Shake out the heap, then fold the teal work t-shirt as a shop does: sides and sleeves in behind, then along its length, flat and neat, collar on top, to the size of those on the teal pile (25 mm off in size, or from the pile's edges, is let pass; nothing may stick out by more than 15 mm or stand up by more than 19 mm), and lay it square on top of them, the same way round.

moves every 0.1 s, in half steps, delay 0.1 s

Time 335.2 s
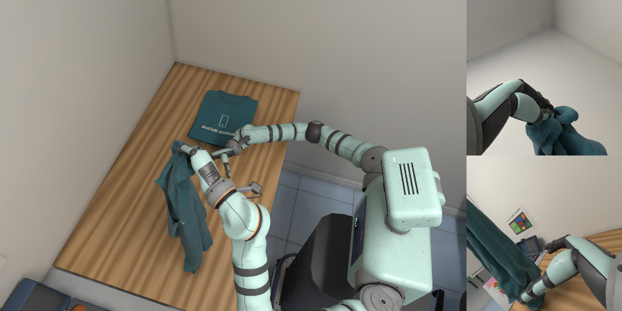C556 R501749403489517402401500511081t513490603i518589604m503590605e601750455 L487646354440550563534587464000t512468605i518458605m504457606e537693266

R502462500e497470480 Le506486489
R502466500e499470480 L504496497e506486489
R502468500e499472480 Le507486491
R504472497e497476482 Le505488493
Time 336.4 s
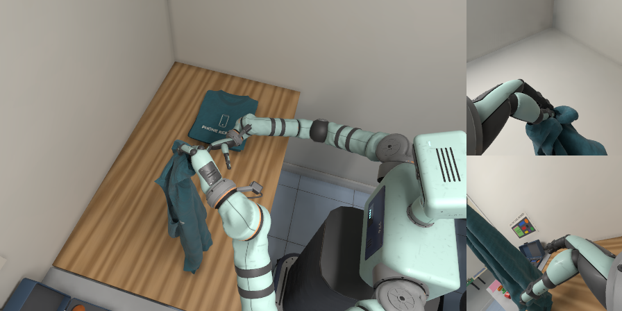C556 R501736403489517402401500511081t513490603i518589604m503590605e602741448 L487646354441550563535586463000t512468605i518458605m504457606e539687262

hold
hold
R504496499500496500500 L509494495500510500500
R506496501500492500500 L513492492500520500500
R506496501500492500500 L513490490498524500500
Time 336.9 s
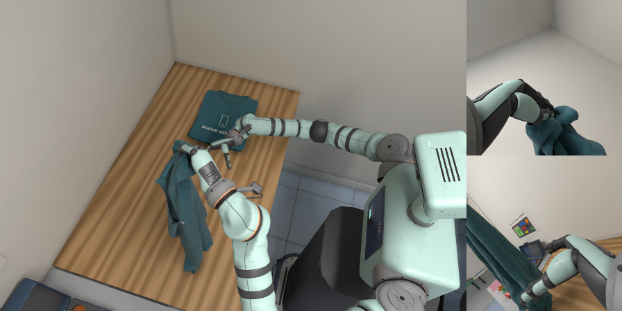C556 R501736403491517402400500509081t513490603i518589604m503590605e601740448 L488645354444551566533586461000t512468605i518458605m504457606e540687260

R506496501500492500500 L513490490498524500500
R508496501500492500500 L513492490498524500500
R508496501500492500500 L511490490500522500500
R506498501500492500500 L513490492500522500500
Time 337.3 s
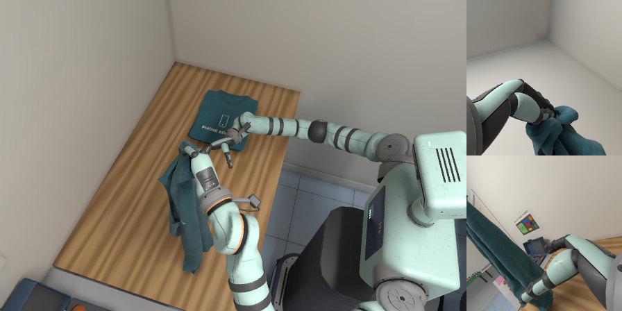C556 R503736404497517402400500503081t513490603i518589604m503590605e600740447 L490644352457552574525586455000t513468605i518458605m504458606e541686258

R507498503500492500500 L513490494498524500500
R508498501500492500500 L513490492498524500500
R506498501500492500500 L513492492498524500500
R506496501500492502500 L513492492498524500500
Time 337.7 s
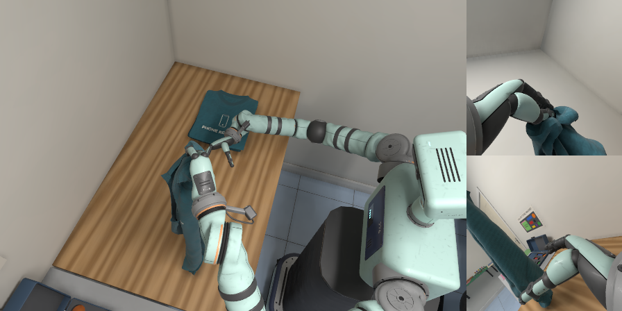C556 R504737404503517402400500497081t513490603i518589604m503590605e598739446 L492643351470553580517585450000t513468605i518458605m504458606e539689261

R508498501500492502500 L513490494500524500500
R508498501500492500500 L515490494500524500500
R507498503502492500500 L515492492498524500500
R508498501502492500500 L513492492498524500500
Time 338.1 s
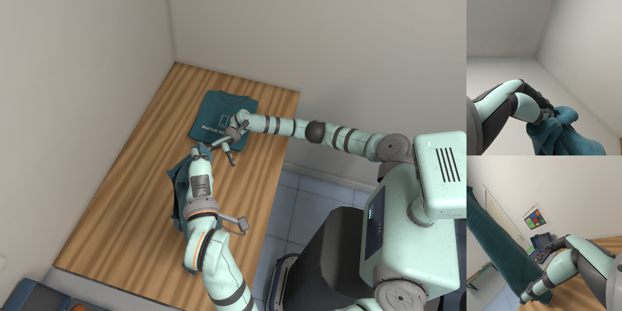C556 R505737405509517402400500491081t513490603i518589604m503590605e597738445 L495642349486553583508585447000t513468605i518458605m504458606e538690266

R508498501500492500500 L511490494498524500500
R506496501500492500500 L511490494498522500500
R506498501500492500500 L513492494498522500500e493492537
R508498501500492500500e486498486 L513492492498524500500e494494543
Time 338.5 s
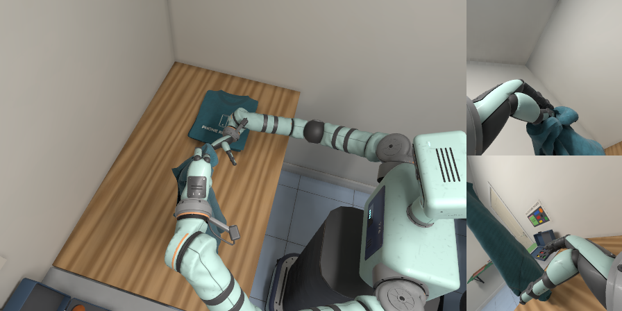C556 R506737405515518403401500485081t513490603i518589604m503590605e595737445 L497641348499554584499584446000t513468605i518458605m504458606e537689271

R508498501500492500500e485498482 L513492494498524500500e495488545
R508496501500492500500e485494484 L513490494498522500500e499480545
R508498501500492500500e484496486 L513492494498522500500e500476542
R508498501500492500500e484494486 L513492494498524498500i497524486e504468542
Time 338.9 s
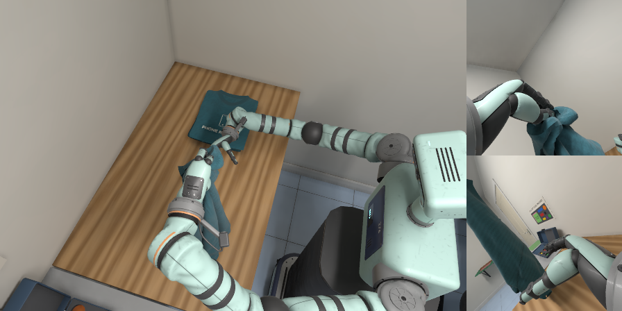C556 R507738405521517404402500478081t513490603i518589604m503590605e593737442 L500640346516555582488583446000t513468605i518458605m504458606e536685282

R508498501500492500500e484492486 L513492494498524500500e508462543
R508498501500492500500e483492484 L513490494498522500500e512452543
R508498501500492500500e482492485 L511490494498522500500e523432543
R506498501500492500500e482488487 L513492494498522500500e536404541
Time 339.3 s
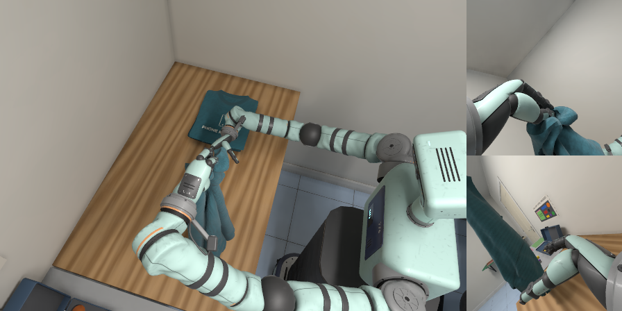C556 R508738406527517405404500472081t513490603i518589604m503590605e590736439 L502639345531556577479583448000t513468605i518458605m504458606e539675291

R508498499500492500500e482488487 L516496498498514500500e536416527
Le520458511
L510500497
hold
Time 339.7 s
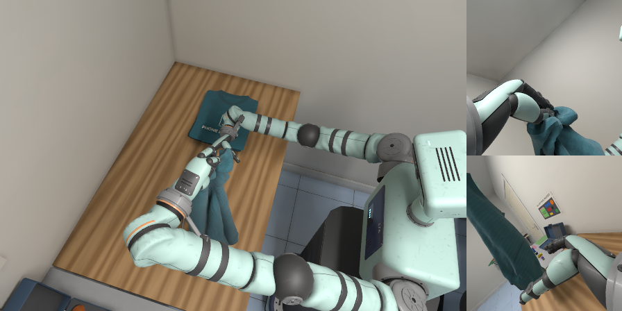C556 R509738406531517407405500468081t513490603i518589604m503590605e589735438 L503638345537556574475583450000t513468605i518458605m504458606e544663294

hold
hold
hold
hold
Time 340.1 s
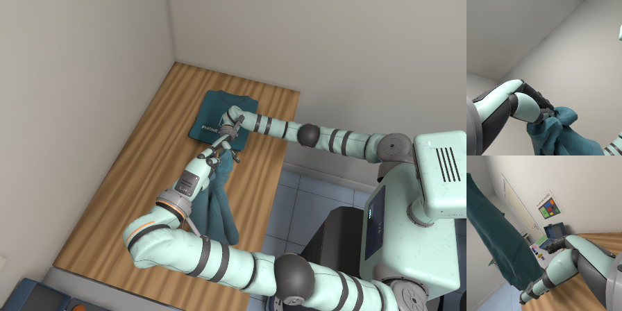C556 R509738406531517407405500468081t513490603i518589604m503590605e589735438 L503638345537557574475582449000t513468605i518458605m504458606e544663294

hold
R506496499
hold
hold
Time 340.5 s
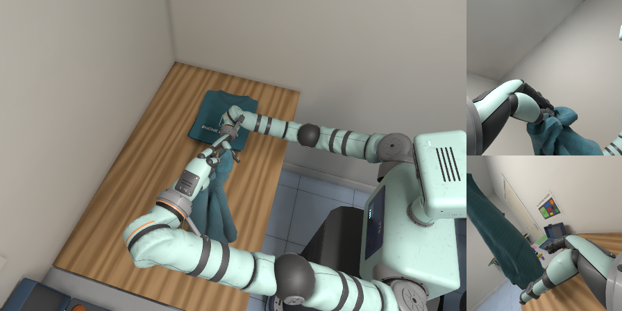C556 R509738406531517407405500468081t513490603i518589604m503590605e589735438 L503638345537557573475582449000t513468605i518458605m504458606e544663294

hold
hold
hold
hold
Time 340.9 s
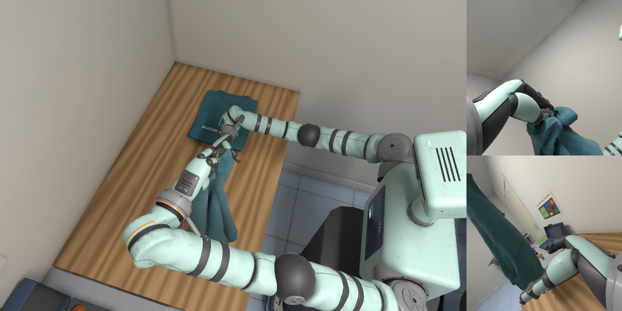C556 R509738406531517407405500468081t513490603i518589604m503590605e589735438 L503638345537557574475582449000t513468605i518458605m504458606e544663294

hold
hold
hold
hold
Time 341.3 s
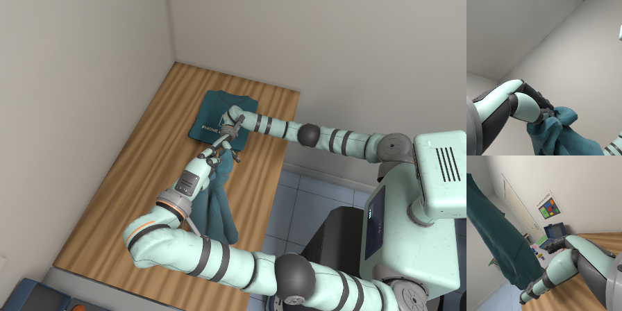C556 R509738406531517407405500468081t513490603i518589604m503590605e589735438 L503638345537557574475582449000t513468605i518458605m504458606e544663294

hold
hold
hold
hold
hold
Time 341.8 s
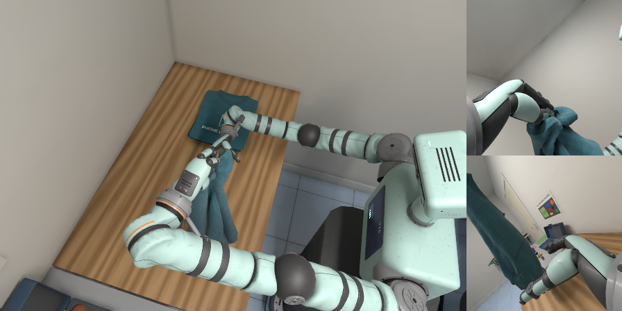C556 R509738406531517407405500468081t513490603i518589604m503590605e589735438 L503638345537557574475582449000t513468605i518458605m504458606e544663294

hold
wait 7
R509500495502506500500 L506498499500492500500e465572483
R515506492504512499500 L506498501502484500500e452610475
R517510489502516500500 L509502503502480502500
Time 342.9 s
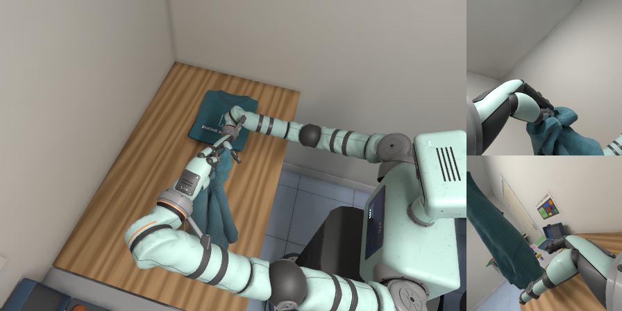C556 R510739406528518406404501471081t513490603i518589604m503590605e591737439 L503638345534557575477582448000t513468605i518458605m504458606e541669292

R519508489502518500500 L506496501502478502500
R521508489502518500500 L505496503504476501500
R520510487502518500500 L505496505504476499500
R521510489502518500500 L503496506502476500500
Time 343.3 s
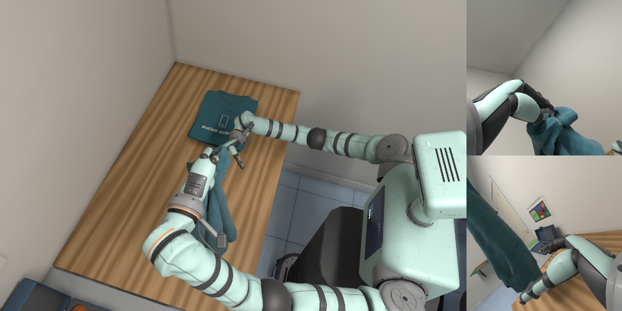C556 R513742403515520403401502485081t513490603i518589604m503590605e600746443 L503638346519556581486583446000t513468605i518458605m504458606e536685287

R519510489502518500500 L501496504502476502500
R518512487502518500500 L501496504502476502500e497528494
R518512487502518500500 L501496504502476500500
R520510487502518500500 L501496506502476500500
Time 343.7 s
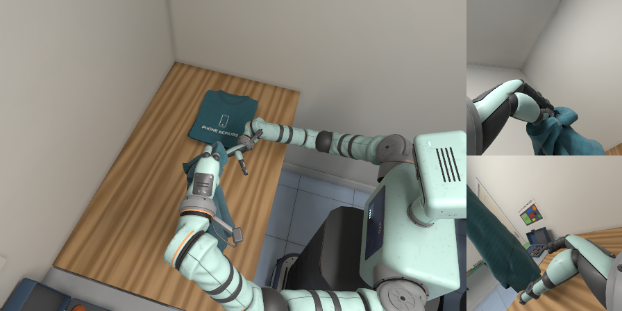C556 R516745401501522402400502499081t513490603i518589604m503590605e610752444 L502638348504555583496584445000t513468605i518458605m504458606e535692284

R520510487502518500500 L501496506502476500500
R519510489502518500500 L503496504502476502500
R519510489502518498500 L503496504502476502500
R518510487502518498500 L501496506502476500500
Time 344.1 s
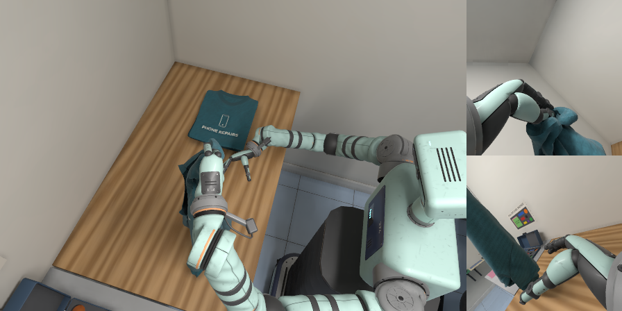C556 R520748398487524404401503514081t513490603i518589604m503590605e618757445 L501638349488554583506584446000t513468605i518458605m504458606e535696281

R518510485502518500500 L501496506502476500500
R520510487504518499500 L503494506500476502500
R520510487504518499500 L503496506500476502500
R518510487502518500500 L501496506502476502500
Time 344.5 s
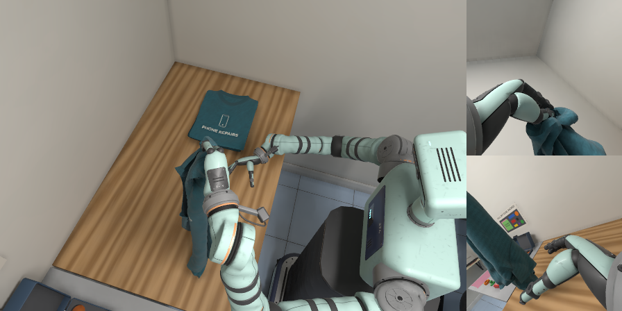C556 R523751395472526407404503529081t513490603i518589604m503590605e627761444 L500637351470553579516585449000t512468605i518458605m504458606e535698277

R518512485502518500500 L501494506502474500500
R518512485502518500500 L501494506502474500500
R518510487502518500500 L501496508502476502500
R518510487504518499500 L501496508500476502500
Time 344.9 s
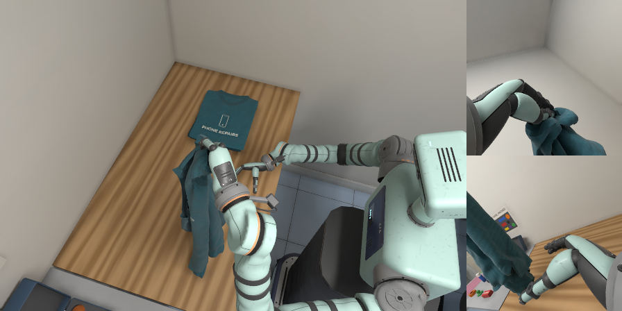C556 R526754393461527412409503541081t513490603i518589604m503590605e632766439 L499637352457552574525585454000t512468605i518458605m504458606e535698276

R518510487504518499500 L501496508500476500500
R518510485502520500500 L501496508500476500500
R518510485502520500500 L501496506500476502500t506463478
R518510487502518500500 L503494506502476502500
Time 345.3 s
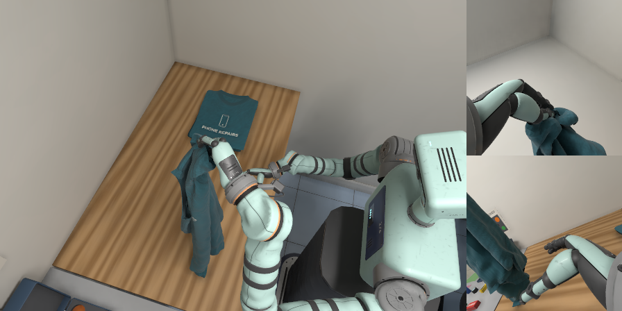C556 R529757391449529419416503554081t513490603i518589604m503590605e638773427 L498637354444552565532586460000t512468605i518459605m504457606e535697277

R518512487504518499500 L501496508502476500500
R518512487504518497500e521516452 L501496508500474500500
R518510485502518500500e521510465 L501494508500474502500
R518510485502518500500e521508466 L501494510502476502500
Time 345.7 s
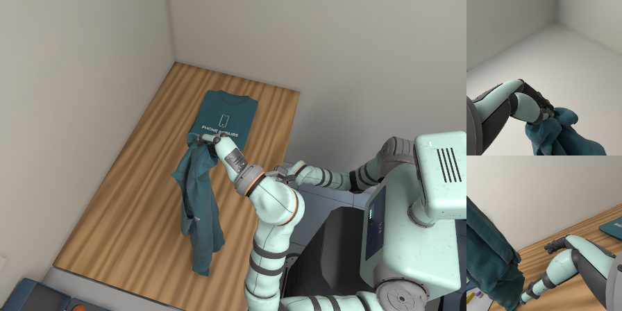C556 R533760388437532429426502567081t513490603i518589604m503590605e645779413 L497637355431551552540586469000t512468605i518459605m504457606e535694282

R518510485502518500500e521506465 L501496510502476502500
R516510487502518500500e521506463 L501496508500476500500
R516510487504518499500e519504465 L501494508500474500500
R518510485504518499500e519502465 L501494508502474502500
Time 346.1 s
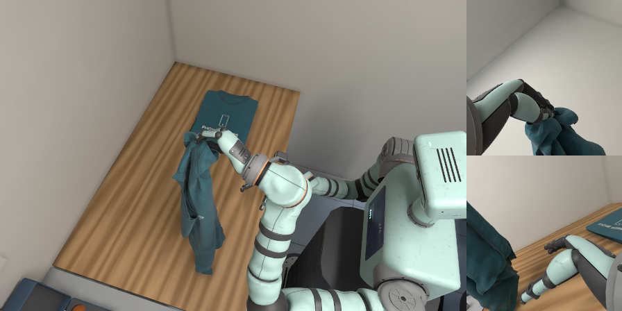C556 R536763385428533440436501577081t513490603i518589604m503590605e650780404 L496636357422550539545587478000t512468605i518459605m504457606e535692288

R518510485502520500500e519500465 L500496510502476502500
R515508490502514500500e512500474 L501496508500482502500
R507502495502506500500e504500489
L502496500500498500500
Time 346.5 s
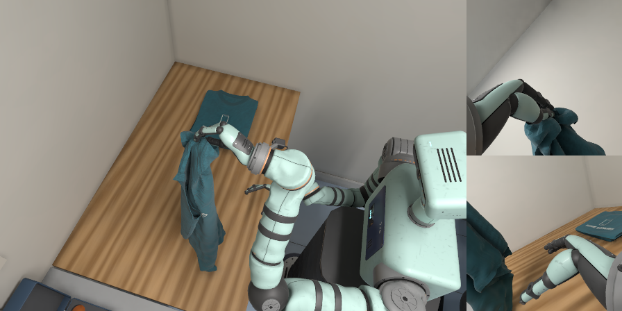C556 R539766383422534448444500583081t513490603i518589604m503590605e653780399 L496636358418549529546587484000t512468605i518459605m504457606e535691293

hold
hold
hold
L506496499
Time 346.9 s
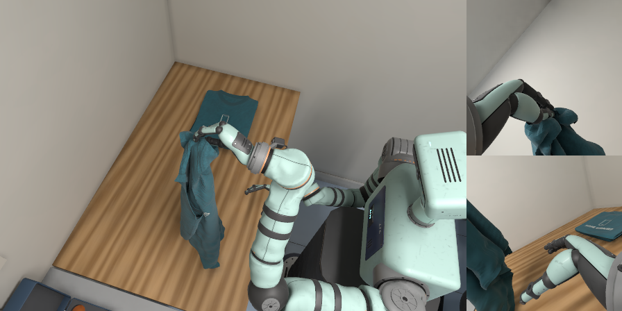C556 R538766383422535448445500583081t513490603i518589604m503590605e653780399 L495636358418549529547587485000t512467605i518459605m504457606e535690293

R502498500 L506496501
hold
hold
R502498500
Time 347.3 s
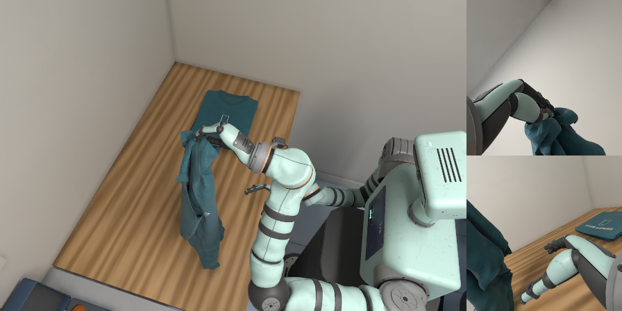C556 R538766383422535448444500583081t513490603i518589604m503590605e653780399 L496636358418549529547587485000t512467605i518459605m504457606e535690293

hold
hold
E500503
E496519
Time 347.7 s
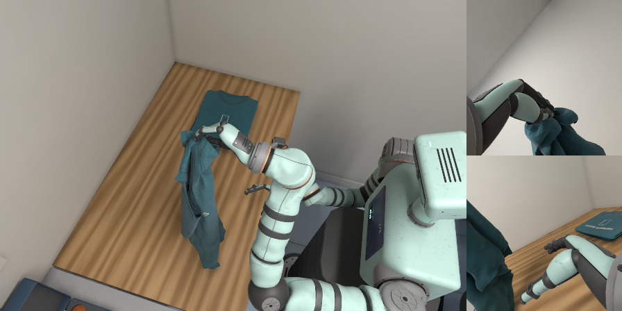C556 R538766383422535448444500583081t513490603i518589604m503590605e653780399 L496636358418549529547587485000t512467605i518459605m504457606e535690293

E492543
E489561
E489559
hold
